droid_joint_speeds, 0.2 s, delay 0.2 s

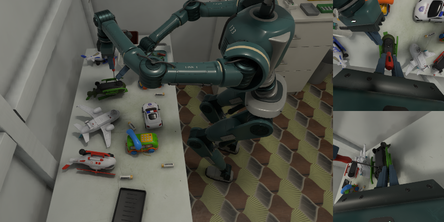R joints 80 0 -101 63 -111 17 53, 591 196 826, 45 74 -50, 56 -67 -49, 6. L joints 96 32 -84 65 -92 101 -124, 581 236 937, 1 5 -100, -39 92 4, 17. Torso joints 288. Base. Camera 77 891 1614, 22 -58 -79, -93 -36 0

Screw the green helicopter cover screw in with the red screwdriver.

[0.00, 0.01, 0.01, 0.02, -0.03, 0.01, 0.03, 1.00, 0.06, -0.01, 0.02, -0.03, 0.03, 0.07, -0.57, 0.92, 0.000, 0.000, 0.000, 0.00]
